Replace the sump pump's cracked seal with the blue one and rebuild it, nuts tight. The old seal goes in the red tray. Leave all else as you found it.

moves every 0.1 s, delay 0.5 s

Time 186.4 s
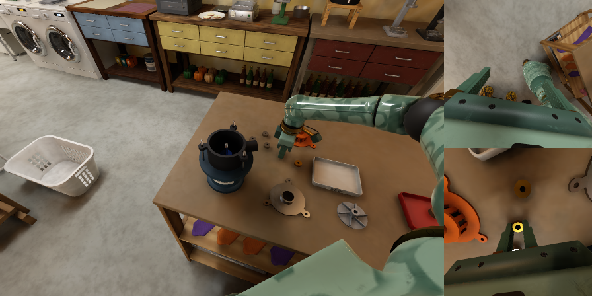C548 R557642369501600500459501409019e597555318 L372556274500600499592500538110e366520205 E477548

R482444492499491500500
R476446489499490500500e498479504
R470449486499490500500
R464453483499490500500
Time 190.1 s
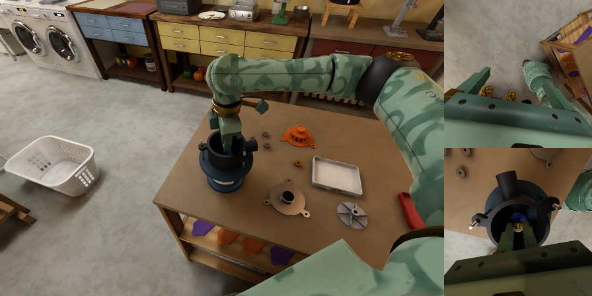C548 R502604346501600500520500402019e573543331 L372556274500600499592500538110e366520205 E477548

R500512500
R500510500
R500506500
R501503500
hold
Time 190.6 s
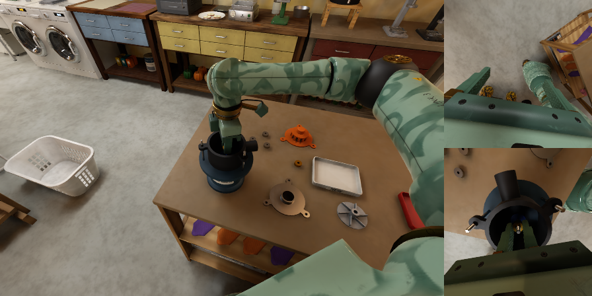C548 R503607346501600500520500402019e573545331 L372556274500600500592500538110e366520205 E477548

hold
R500501500500500500515
hold
hold
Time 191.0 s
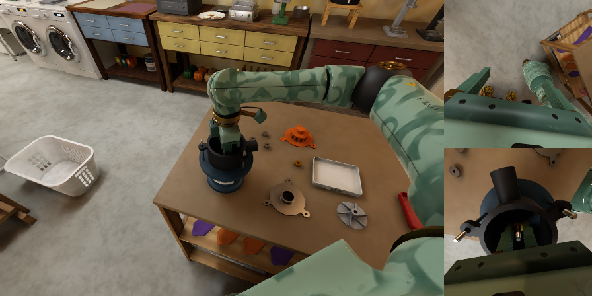C548 R503611346501600501520501402019e573547330 L372556274500600499592500538110e366520205 E477548

hold
R500498499
R501494499
R501486499
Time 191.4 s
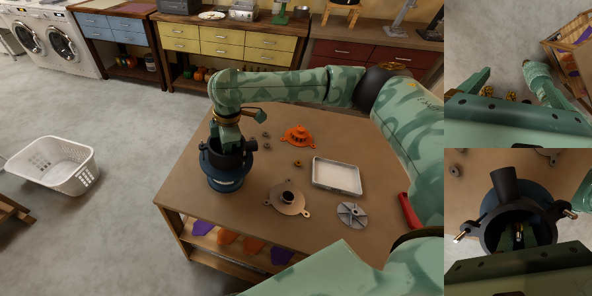C548 R503611346501600501520501402028e573547330 L372556274500600500592500538110e366520205 E477548

R500476500
R500466500
R501459499
R503459498500502500504
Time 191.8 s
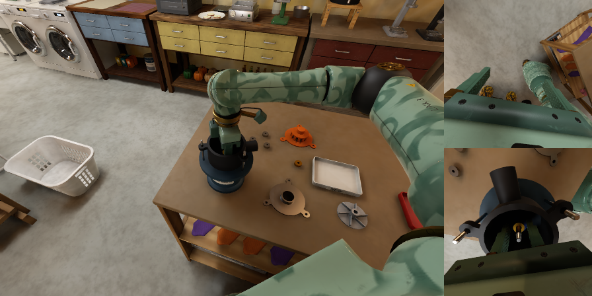C548 R502611346501600501520501402034e573547330 L372556274500600499592500538110e366520205 E477548

R508464497500505500500
R519474495499508500500
R532487492499511500500
R544499490500512500500
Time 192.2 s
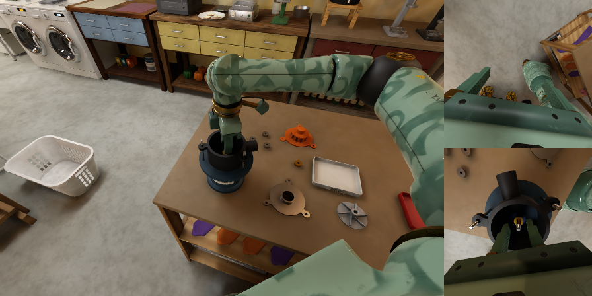C548 R503602346501600501520501402034e573542331 L372556274500600499592500538110e366520205 E477548

R553508487500511500500
R557514485499511499500
R559517484499510499500
R559519483500508500500
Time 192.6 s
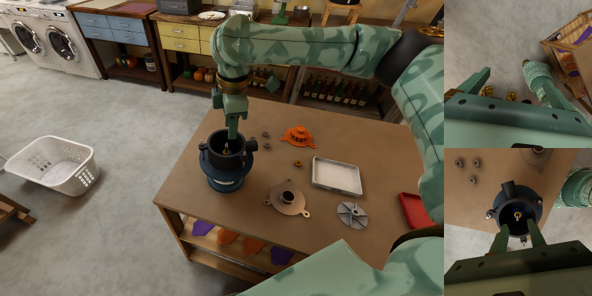C548 R507587345501600501513501401038e578533329 L372556274501600499592500538110e367520205 E477548

R558520481500508500500
R557521480500508499500
R555522480500507499500
R554523479500507500500
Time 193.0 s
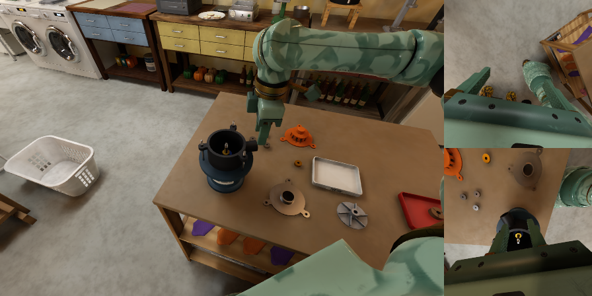C548 R527589340501600501496501400038e597534320 L372556274501600499592500538110e366520205 E477548

R554524478500507500500
R552525477500508499500e522500445
R550527475500508499500e516501445
R547530476500509500500e511500449
